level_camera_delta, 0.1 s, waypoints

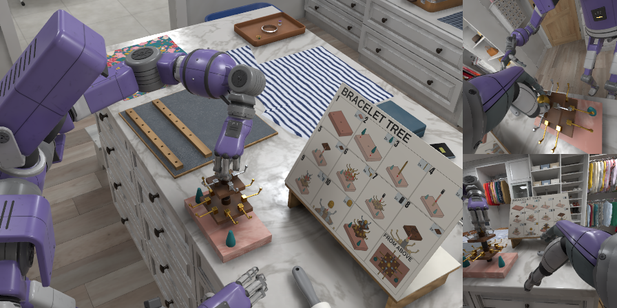R -5 864 612, 8 64 77, 88 -41 25, 96, tips 15 -12 123, 21 106 124, 4 106 125, -13 107 122. L -14 818 908, 0 100 -1, 32 1 95, 14, tips 22 -31 124, 24 -64 126, 5 -58 125, -10 -43 56. Base. Camera 1904, 0 64 77, 100 0 0

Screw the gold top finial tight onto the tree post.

R499499500498501500500t500500500i500500500m500500500r500500500 L499499501501514500486t490475490i497518493m500509496r500501500 B500500500
